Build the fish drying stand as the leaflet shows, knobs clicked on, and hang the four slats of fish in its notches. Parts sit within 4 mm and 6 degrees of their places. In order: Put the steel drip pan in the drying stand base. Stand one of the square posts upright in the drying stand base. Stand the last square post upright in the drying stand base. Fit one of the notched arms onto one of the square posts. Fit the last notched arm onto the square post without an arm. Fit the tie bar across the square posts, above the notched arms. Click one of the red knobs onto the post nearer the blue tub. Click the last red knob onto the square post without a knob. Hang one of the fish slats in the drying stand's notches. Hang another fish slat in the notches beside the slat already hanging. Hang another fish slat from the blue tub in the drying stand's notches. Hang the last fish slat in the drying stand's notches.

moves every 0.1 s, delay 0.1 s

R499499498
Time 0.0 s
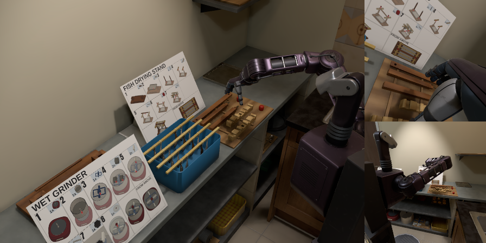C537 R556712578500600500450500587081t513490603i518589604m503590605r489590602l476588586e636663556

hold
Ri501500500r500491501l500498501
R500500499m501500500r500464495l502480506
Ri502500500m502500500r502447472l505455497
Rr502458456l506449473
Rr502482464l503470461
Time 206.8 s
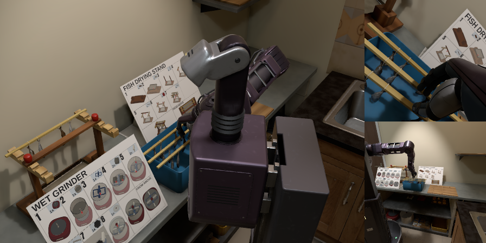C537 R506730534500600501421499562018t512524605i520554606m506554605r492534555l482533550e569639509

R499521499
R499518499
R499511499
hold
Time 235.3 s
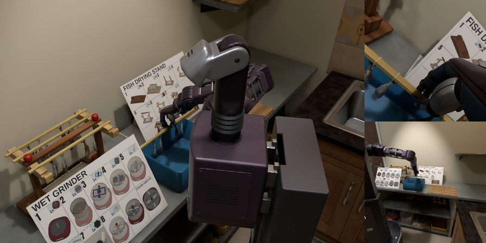C537 R488723548500600500421500561005t513530604i520548606m505548606r492534551l482533546e564650511

R499462499r500500498l500500498
R499473499
R499486499
Rt501512496r499501499l500501499
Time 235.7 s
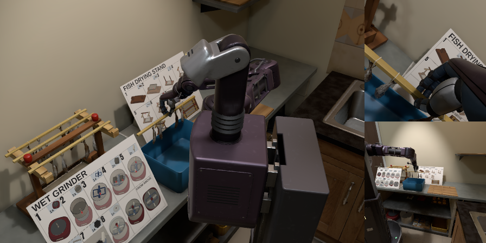C537 R488710548500600500421500561005t513530604i520548606m505548606r492534549l482533544e567647510

hold
R499500499
hold
R497495498501501502500r500501499l500501499
R493488497503502505500
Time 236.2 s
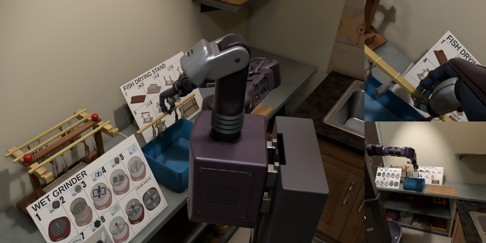C537 R488709548499600501421499561005t513530604i520548606m505548606r491535548l482534543e567647510

R488478496506503508500
R482469494508504512500
R475462491509504512500e502514497
R469458489507503510500
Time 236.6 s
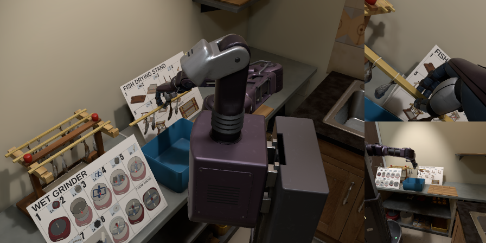C537 R481697546485598511426482564005t513530604i520548606m505548606r492535547l482535542e569651508

R465458488504501506500
R462460486501498501500
R460463482500497498500
R458467477499497496500
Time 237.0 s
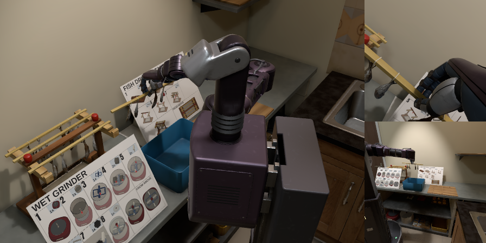C537 R466681541481597514426477563005t513530604i520548606m505548606r492535547l482535542e559648514

R457472472498497496500
R458479467497497496500
R460486462497498496500
R461492458497499495500
